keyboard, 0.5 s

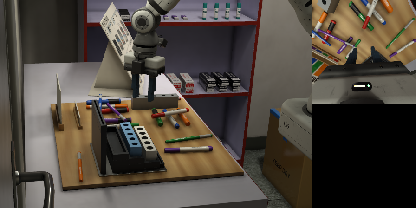R -15 510 1406, 0 100 -1, 87 0 -49, 41. Base. Camera 630, 2 36 93, 100 -4 0

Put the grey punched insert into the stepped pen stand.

> d21 f8 w100 e20
